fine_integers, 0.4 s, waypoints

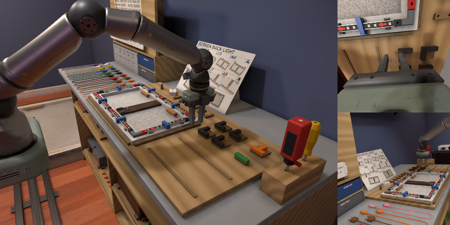R 638 -219 86, -1 3 -100, 100 0 -1, 30. Camera 133 -839 502, 47 76 -44, 85 -53 0
63798,-21868,8600,-22025,-22046,-253,2973

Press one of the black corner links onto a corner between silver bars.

66038,-24242,6671,-22269,-22157,-52,2971
